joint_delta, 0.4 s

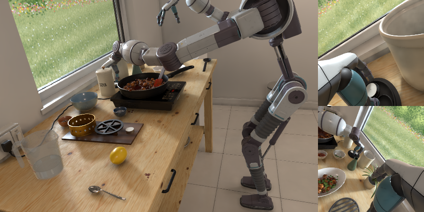R joints 73 57 -21 106 80 -92 -2, 681 -366 1214, 0 -1 -100, 82 57 -1, 119, tips 21 -14 152, 30 130 154, 6 130 155. L joints 88 14 -62 54 34 -66 46, 998 80 913, -1 0 -100, -99 -14 1, 50, tips 21 -23 153, 30 -93 155, 6 -93 155. Torso joints 496. Base. Camera 122 1514 1461, 32 -84 -43, -95 -31 -10

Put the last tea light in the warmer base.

R501500500501500499501500t500500500i500500500m500500500 L517530501563522458500500t500500500i500500500m500500500 B500500500
